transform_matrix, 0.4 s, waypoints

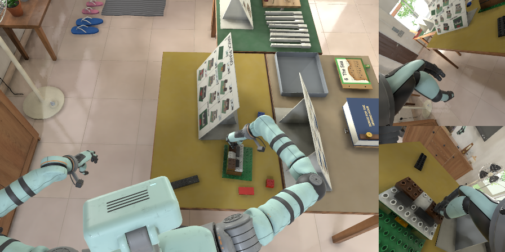R 468 -372 861, 1 0 -100, 33 94 0, 0, tips 10 40 102, 18 36 104, 2 39 104. L 445 203 959, 0 -1 -100, -82 57 0, 39, tips 12 -13 104, 18 -65 105, 3 -65 105. Base. Camera -76 -69 2014, 50 -10 -86, -20 -98 0
right matrix: -0.943 0.331 0.013 0.468 0.331 0.944 -0.002 -0.372 -0.013 0.002 -1.000 0.861; gripper: 0.000; thumb: 0.010 0.040 0.102; index: 0.018 0.036 0.104; middle: 0.002 0.039 0.104
left matrix: -0.574 -0.819 0.001 0.445 -0.819 0.574 -0.005 0.203 0.004 -0.004 -1.000 0.959; gripper: 0.039; thumb: 0.012 -0.013 0.104; index: 0.018 -0.065 0.105; middle: 0.003 -0.065 0.105
base: 0.000 0.000 0.000

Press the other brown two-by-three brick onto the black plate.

right matrix: -0.944 0.331 0.001 0.468 0.331 0.944 -0.001 -0.374 -0.001 -0.001 -1.000 0.854; thumb: 0.013 0.041 0.102; index: 0.017 0.035 0.103; middle: 0.004 0.037 0.103
left matrix: -0.574 -0.819 0.000 0.447 -0.819 0.574 -0.003 0.202 0.003 -0.002 -1.000 0.959; thumb: 0.013 -0.013 0.104; middle: 0.003 -0.066 0.105
